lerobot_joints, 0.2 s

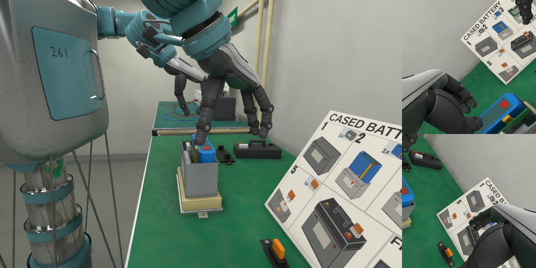R joints 85 53 -90 108 -113 51 -152, 506 -180 254, 0 0 -100, 83 56 0, 96, tips 15 -12 123, 21 106 124, 4 106 125. L joints 95 15 -103 119 49 -100 119, 417 38 254, 6 4 -100, -97 -24 -7, 16, tips 15 -31 124, 21 -62 125, 4 -63 125. Torso joints 386. Base. Camera 482 -517 345, -7 96 -27, 100 8 2
{"right_j1.pos": 85.4, "right_j2.pos": 52.9, "right_j3.pos": -89.8, "right_j4.pos": 108.1, "right_j5.pos": -113.5, "right_j6.pos": 51.3, "right_j7.pos": -152.4, "right_grip.pos": 100, "right_thumb_x.pos": 15.0, "right_thumb_y.pos": -12.0, "right_thumb_z.pos": 123.1, "right_index_x.pos": 21.2, "right_index_y.pos": 105.6, "right_index_z.pos": 124.3, "right_middle_x.pos": 4.1, "right_middle_y.pos": 106.3, "right_middle_z.pos": 125.3, "left_j1.pos": 94.5, "left_j2.pos": 14.6, "left_j3.pos": -103.4, "left_j4.pos": 119.1, "left_j5.pos": 49.0, "left_j6.pos": -100.1, "left_j7.pos": 119.4, "left_grip.pos": 17, "left_thumb_x.pos": 15.1, "left_thumb_y.pos": -31.0, "left_thumb_z.pos": 124.1, "left_index_x.pos": 21.2, "left_index_y.pos": -62.3, "left_index_z.pos": 125.0, "left_middle_x.pos": 4.4, "left_middle_y.pos": -62.6, "left_middle_z.pos": 125.2, "t1.pos": 386.2, "forward.pos": 0.0, "left.pos": 0.0, "turn_left.pos": 0.0}

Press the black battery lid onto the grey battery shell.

{"right_j1.pos": 85.4, "right_j2.pos": 52.9, "right_j3.pos": -89.8, "right_j4.pos": 108.2, "right_j5.pos": -113.5, "right_j6.pos": 51.3, "right_j7.pos": -152.3, "right_grip.pos": 100, "right_thumb_x.pos": 15.0, "right_thumb_y.pos": -12.0, "right_thumb_z.pos": 123.1, "right_index_x.pos": 21.2, "right_index_y.pos": 105.6, "right_index_z.pos": 124.3, "right_middle_x.pos": 4.0, "right_middle_y.pos": 106.3, "right_middle_z.pos": 125.3, "left_j1.pos": 94.5, "left_j2.pos": 14.6, "left_j3.pos": -103.4, "left_j4.pos": 119.2, "left_j5.pos": 49.1, "left_j6.pos": -100.2, "left_j7.pos": 119.4, "left_grip.pos": 17, "left_thumb_x.pos": 15.5, "left_thumb_y.pos": -31.3, "left_thumb_z.pos": 124.1, "left_index_x.pos": 21.0, "left_index_y.pos": -61.8, "left_index_z.pos": 124.9, "left_middle_x.pos": 4.4, "left_middle_y.pos": -62.3, "left_middle_z.pos": 124.9, "t1.pos": 386.2, "forward.pos": 18.6, "left.pos": 17.5, "turn_left.pos": -5.4}
